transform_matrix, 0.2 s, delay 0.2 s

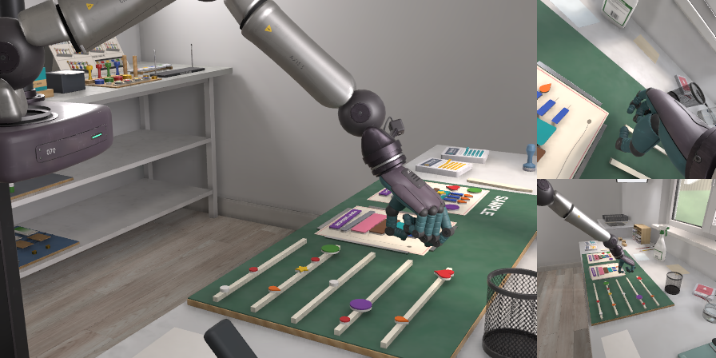R 690 200 790, -10 1 -100, 99 -14 -10, 16, tips 17 25 106, 17 69 108, 6 43 74, -10 40 66, -22 39 60. Camera 871 -883 1216, -36 89 -28, 93 37 -1
matrix: 0.144 0.985 -0.095 0.690 0.990 -0.143 0.014 0.200 0.000 -0.096 -0.995 0.790; gripper: 0.016; thumb: 0.017 0.025 0.106; index: 0.017 0.069 0.108; middle: 0.006 0.043 0.074; ring: -0.010 0.040 0.066; little: -0.022 0.039 0.060

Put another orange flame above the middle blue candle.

matrix: 0.156 0.986 -0.057 0.703 0.988 -0.156 0.007 0.082 -0.002 -0.057 -0.998 0.790; thumb: 0.017 0.026 0.107; middle: 0.006 0.044 0.074; little: -0.021 0.039 0.060
